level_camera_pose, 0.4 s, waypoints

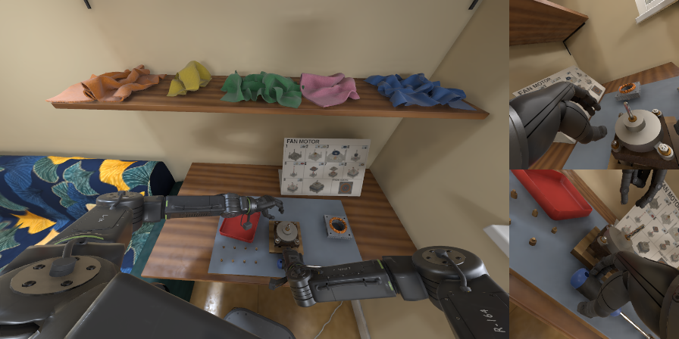R 120 709 192, 0 100 0, 5 0 100, 48, tips 13 9 104, 20 70 105, 5 70 105, -8 34 56, -18 33 50. L 86 599 343, 51 86 -4, -76 44 -48, 26, tips 12 -20 104, 20 -59 106, 5 -58 105, -8 -34 55, -18 -33 50. Base. Camera 749, 0 71 70, 100 0 0
R530677298500600500505500600048t500500500i500500500m500500500r500500500l500500500 L522650336551586496424544452026t500500500i500500500m500500500r500500500l500500500 B500500500

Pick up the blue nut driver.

R530677298500600500505500600036t500506500i500493500m500493500l501500500 Li500500499r500500499l500500499
